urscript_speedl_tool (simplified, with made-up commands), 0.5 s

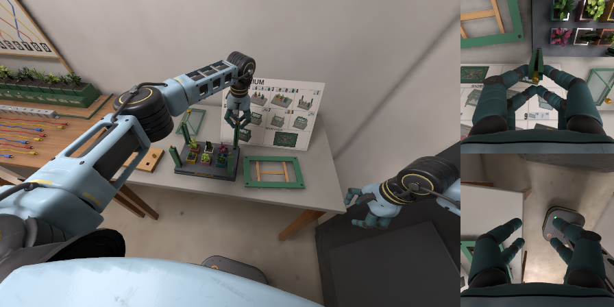R 390 516 164, 0 100 1, -2 1 -100, 46, tips 19 -31 131, 19 31 131, -19 30 131, -19 -30 131. L 29 460 498, -1 100 0, -99 0 15, 13, tips 19 13 130, 19 -17 131, -19 -6 127, -19 4 127. Base. Head 15 53. Camera 636, 0 80 60, 100 0 0

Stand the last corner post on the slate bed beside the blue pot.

right: speedl(in_tool([0.000, 0.000, 0.000, 0.00, 0.00, 0.00]), a=5)
right: rq_move(152)
right: set_thumb([0.000, 0.000, 0.000])
right: set_index([0.000, 0.000, 0.000])
right: set_middle([0.000, 0.000, 0.000])
right: set_ring([0.000, 0.000, 0.000])
left: speedl(in_tool([-0.001, 0.000, 0.004, 0.00, 0.00, 0.00]), a=5)
left: rq_move(255)
left: set_thumb([0.000, 0.000, 0.000])
left: set_index([0.000, 0.000, 0.000])
left: set_middle([0.000, 0.000, 0.000])
left: set_ring([0.000, 0.000, 0.000])
set_base([0.000, 0.000, 0.000])
set_head([0.00, 0.00])
